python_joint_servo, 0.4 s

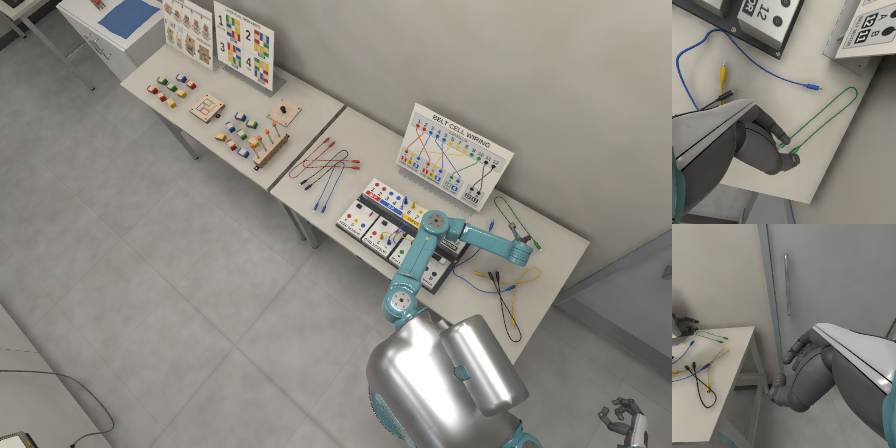R joints 70 111 -72 131 125 -27 18, 380 -321 1058, 6 71 -71, 100 -8 0, 9, tips 17 30 106, 18 64 108, 6 44 74. L joints 87 33 -88 95 52 -82 -124, 622 183 963, 90 -1 -43, 41 -23 88, 9, tips 15 -30 125, 15 -64 126, 6 -44 75. Torso joints 298. Base. Camera -99 71 2387, 13 39 -91, 80 -58 -13
right.servo_j([1.219, 1.936, -1.254, 2.280, 2.190, -0.473, 0.323])
right.gripper.move(0.009)
right.move_thumb(0.017, 0.030, 0.106)
right.move_index(0.018, 0.064, 0.108)
right.move_middle(0.006, 0.044, 0.074)
left.servo_j([1.526, 0.571, -1.529, 1.659, 0.911, -1.427, -2.163])
left.gripper.move(0.009)
left.move_thumb(0.015, -0.030, 0.125)
left.move_index(0.015, -0.064, 0.126)
left.move_middle(0.006, -0.044, 0.075)
torso.move(0.298)
base.move(0.000, 0.000, 0.000)

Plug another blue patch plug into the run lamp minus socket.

right.servo_j([1.220, 1.937, -1.254, 2.281, 2.192, -0.473, 0.322])
right.move_index(0.018, 0.064, 0.107)
left.servo_j([1.503, 0.297, -1.759, 1.351, 0.647, -1.575, -2.169])
left.move_thumb(0.015, -0.030, 0.124)
left.move_middle(0.006, -0.044, 0.074)
